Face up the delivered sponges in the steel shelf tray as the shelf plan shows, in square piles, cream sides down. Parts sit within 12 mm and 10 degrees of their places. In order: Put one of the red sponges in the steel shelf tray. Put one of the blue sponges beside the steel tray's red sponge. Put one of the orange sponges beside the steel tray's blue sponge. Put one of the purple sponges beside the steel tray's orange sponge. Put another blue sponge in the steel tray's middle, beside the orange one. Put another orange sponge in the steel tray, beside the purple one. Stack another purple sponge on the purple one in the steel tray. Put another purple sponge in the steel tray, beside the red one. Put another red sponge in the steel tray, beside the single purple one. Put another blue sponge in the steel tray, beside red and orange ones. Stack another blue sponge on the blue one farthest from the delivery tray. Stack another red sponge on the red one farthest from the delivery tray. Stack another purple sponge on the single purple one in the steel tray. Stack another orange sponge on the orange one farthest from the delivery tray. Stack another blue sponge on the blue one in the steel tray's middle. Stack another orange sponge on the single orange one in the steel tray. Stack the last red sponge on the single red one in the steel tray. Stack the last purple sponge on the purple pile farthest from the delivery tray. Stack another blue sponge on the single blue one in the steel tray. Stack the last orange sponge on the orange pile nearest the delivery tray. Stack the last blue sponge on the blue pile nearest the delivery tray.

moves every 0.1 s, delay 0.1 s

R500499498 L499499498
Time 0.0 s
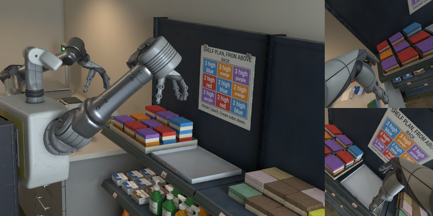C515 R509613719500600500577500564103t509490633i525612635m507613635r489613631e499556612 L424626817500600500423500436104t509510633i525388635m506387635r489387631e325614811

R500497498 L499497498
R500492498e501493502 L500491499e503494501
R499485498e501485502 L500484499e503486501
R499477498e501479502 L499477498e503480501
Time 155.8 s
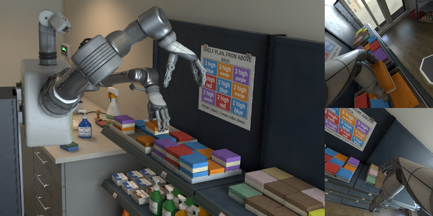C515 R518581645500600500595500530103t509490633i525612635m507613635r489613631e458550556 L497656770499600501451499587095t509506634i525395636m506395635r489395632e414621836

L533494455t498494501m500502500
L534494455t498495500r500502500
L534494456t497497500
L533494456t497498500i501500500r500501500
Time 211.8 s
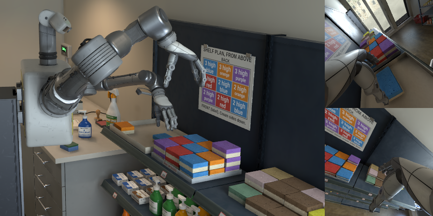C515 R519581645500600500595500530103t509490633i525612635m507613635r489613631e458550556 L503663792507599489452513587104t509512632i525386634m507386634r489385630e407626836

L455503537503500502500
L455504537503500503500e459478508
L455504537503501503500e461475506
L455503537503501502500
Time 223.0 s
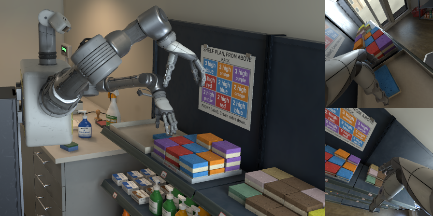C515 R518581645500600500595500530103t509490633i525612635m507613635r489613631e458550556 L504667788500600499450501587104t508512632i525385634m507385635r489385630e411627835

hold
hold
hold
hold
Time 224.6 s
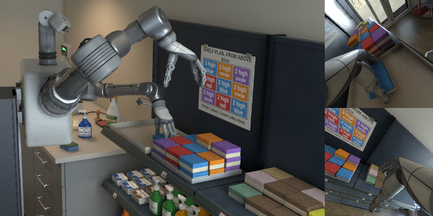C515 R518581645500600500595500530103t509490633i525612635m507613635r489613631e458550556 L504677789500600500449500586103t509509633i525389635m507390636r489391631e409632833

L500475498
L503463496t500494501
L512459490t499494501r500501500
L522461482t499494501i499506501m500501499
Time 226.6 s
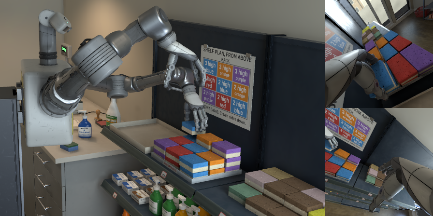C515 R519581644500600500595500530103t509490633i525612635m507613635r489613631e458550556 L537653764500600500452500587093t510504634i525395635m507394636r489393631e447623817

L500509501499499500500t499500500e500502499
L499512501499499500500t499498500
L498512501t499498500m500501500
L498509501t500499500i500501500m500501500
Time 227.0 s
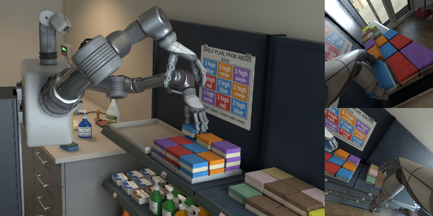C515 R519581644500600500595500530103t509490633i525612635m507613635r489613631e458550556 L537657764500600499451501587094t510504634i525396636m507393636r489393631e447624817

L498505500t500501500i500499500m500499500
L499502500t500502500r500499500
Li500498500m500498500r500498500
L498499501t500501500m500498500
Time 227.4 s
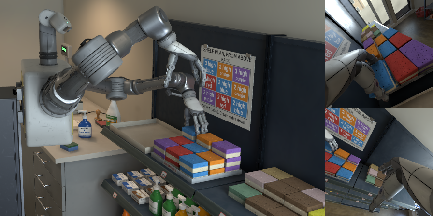C515 R519581644500600500595500530103t509490633i525612635m507613635r489613631e458550556 L537660764500600499451501587096t509506634i525394635m507393636r489393631e446625817

L497499502499500499500t500503499i500497500m500496500r500496500
L497496503495500497500t499507497i500493499m500494499r500494499
L497492503491500494500t499506497i500493498r500494499
L497490503488500493500m500496499
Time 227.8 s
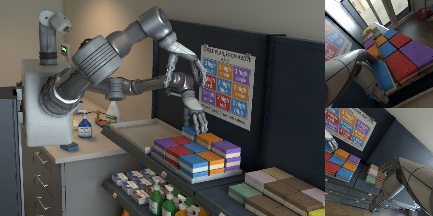C515 R519581644500600500595500530103t509490633i525612635m507613635r489613631e458550556 L537659764503600495451506587104t509511632i525388635m507388635r489387631e445626817

L497491502489501493500t500501500
L500495496492501495500t500499501
L504498490t500499501
L506500488
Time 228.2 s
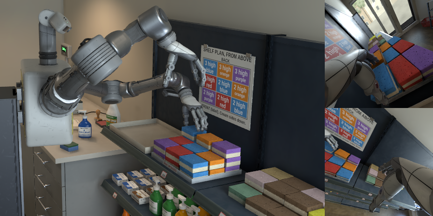C515 R518581645500600500595500530103t509490633i525612635m507613635r489613631e458550556 L537656763511598481453522586104t508513632i525385633m507385635r489385631e440630819

L505499489
L503499492
L501497496
L499491500
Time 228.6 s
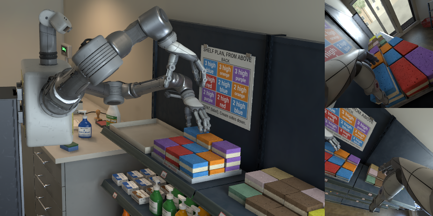C515 R519581644500600500595500530103t509490633i525612635m507613635r489613631e458550556 L540656759510598481453521586104t508512632i525385633m507385635r489385631e443631817

L495486503
L487483508501500501500
L477484514503500502500
L466484520504500502500
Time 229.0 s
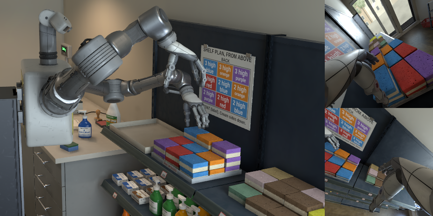C515 R519581644500600500595500530103t509490633i525612635m507613635r489613631e458550556 L537651761510598482453520586104t508512632i525385633m507385635r489385631e442629818

L459484524504500502500
L456485526504500503500
L456485526504500504500
L456485526505500504500
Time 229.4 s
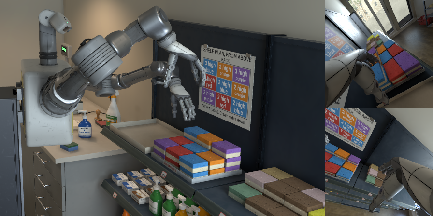C515 R518581645500600500595500530103t509490633i525612635m507613635r489613631e458550556 L521645771507599489452513587104t508512632i525385633m507385635r489385631e431624828

L457485525505500503500
L457486525504501504500
L458486524504501504500
L462488522504500504500
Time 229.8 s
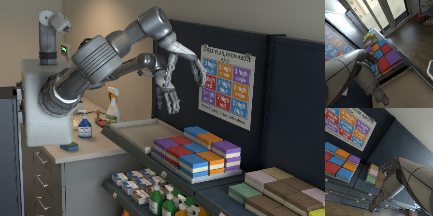C515 R519581645500600500595500530103t509490633i525612635m507613635r489613631e458550556 L504639782503600495452506587104t508512632i525385633m507385635r489385631e416617836

L469490518503500503500
L478493513502500502500
L486496508e490491503
L493498503501500501500e498494501
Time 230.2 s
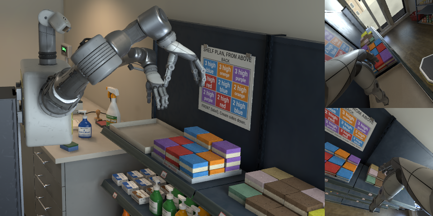C515 R518581645500600500595500530103t509490633i525612635m507613635r489613631e458550556 L493636789501600499451501587104t508512632i525385633m507385635r489385631e405611840

Le502496500
hold
hold
hold
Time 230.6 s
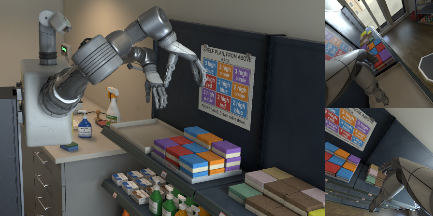C515 R519581645500600500595500530103t509490633i525612635m507613635r489613631e458550556 L492635790500600500451500587104t508512632i525385633m507385635r489385631e403609841

hold
hold
hold
hold
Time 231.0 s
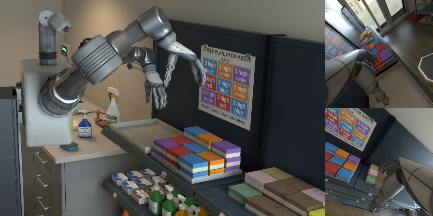C515 R518581645500600500595500530103t509490633i525612635m507613635r489613631e458550556 L492635790500600500451500587104t508512632i525385633m507385635r489385631e403609841

hold
hold
hold
hold
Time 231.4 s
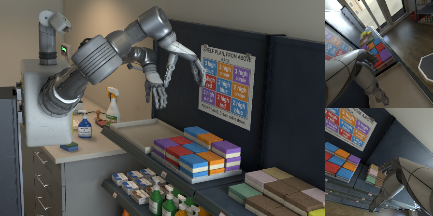C515 R519581645500600500595500530103t509490633i525612635m507613635r489613631e458550556 L492635790500600500451500587104t508512632i525385633m507385635r489385631e403609841

done
